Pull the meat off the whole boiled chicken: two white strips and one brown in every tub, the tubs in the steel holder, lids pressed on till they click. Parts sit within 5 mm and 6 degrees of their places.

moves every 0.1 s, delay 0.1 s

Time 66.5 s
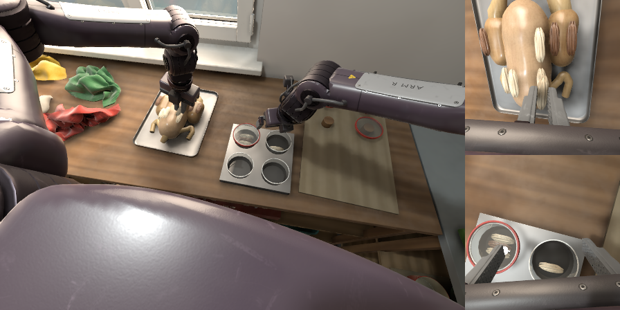C563 R542641355496591541600500510110e597547281 L459637366477597510587525457014e417540324

R561503501500512500500 L557503486499526499500
R560502501500512500500 L557504485499526499500
R561501501500512500500 L557504485498526499500
R561502500500512500500e517499485 L557504485498526499500e539500508
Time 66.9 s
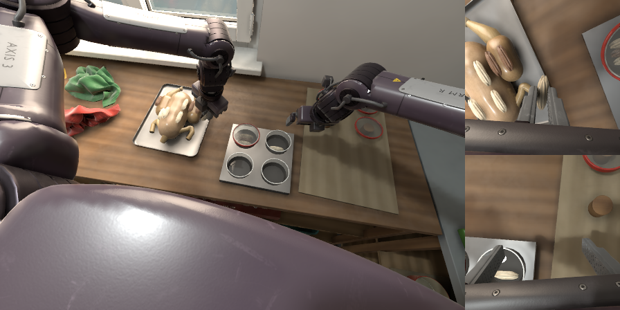C563 R569642356503591541600500492110e607548272 L484639360484597516564523426014e432540329

R561502501500512500500 L557504486499526499500e541499506
R560501501500512499500 L557504486499526499500
R560502501500512499500 L557504485499526499500
R560502501500511500500 L556504485499525499500
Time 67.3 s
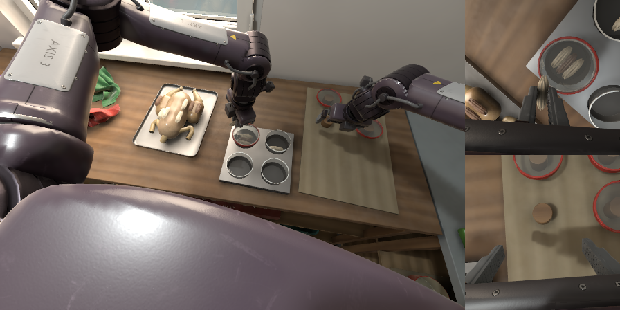C563 R592643356510591539597500476110e611548267 L506641355491598519535521408014e445540331

R560502501500512500500e503503494 L556504486499525498500e543502496
R558502501501512500500e500503499 L556505485498526498500
R552506503501511499500e496509505 L551505487499526499500
R544512504500509499500e491514512 L543507489499523499500
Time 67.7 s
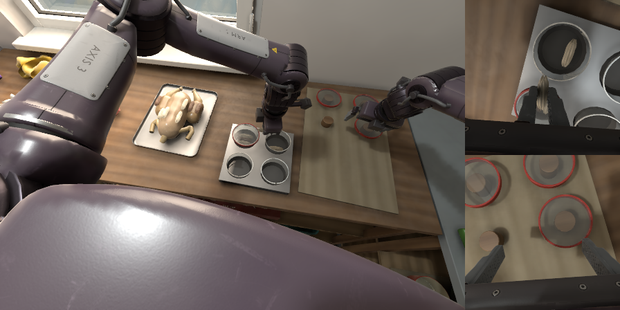C563 R619645358516591537591501459110e614549264 L530644349500598518497518402014e463541329

R526514506 L528510494499513499500
R509513505 L512511498500504499500
R500507502 L503507499
R498500501
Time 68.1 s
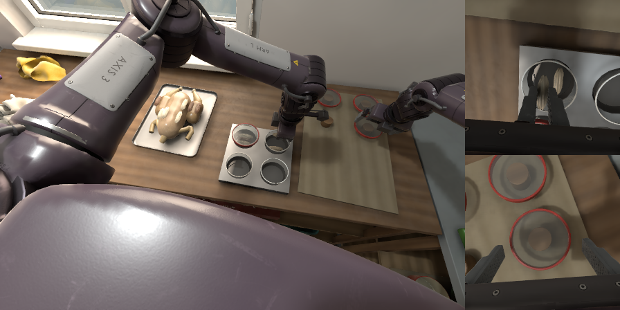C563 R628652360519591536589500454110e611554267 L541648347503599517480517403014e473544326

hold
hold
hold
hold
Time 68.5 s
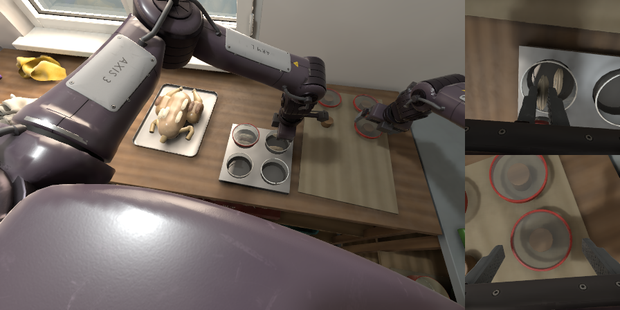C563 R629651360519591536589500454110e611554267 L542648347503598517481518403014e474544326

R497499499 L497500500
hold
L497499500
hold
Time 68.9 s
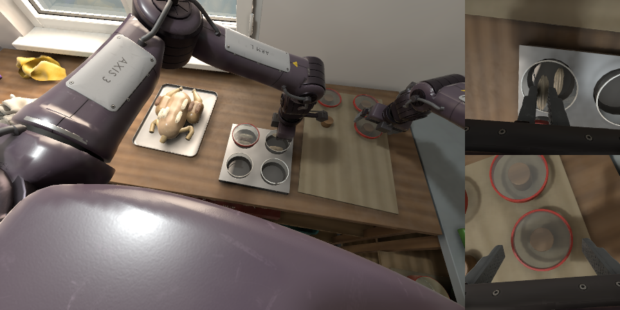C563 R628652360519591536589500454110e611554267 L541648347503598517481517403014e474544326

hold
hold
L499505501
L499511502
L500519503
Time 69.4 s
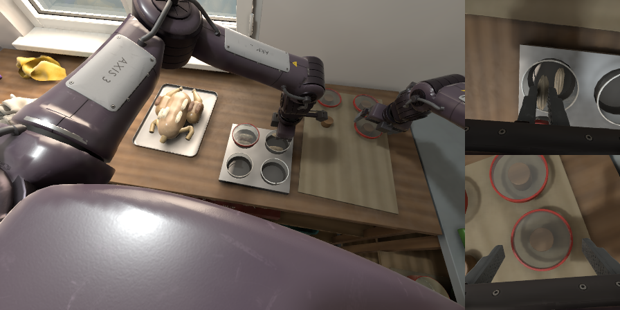C563 R628652360519591536589500454110e611554267 L541650348503598517481517403014e474546326

L500523504
L500521503
L499517502
R498498499 L499511500
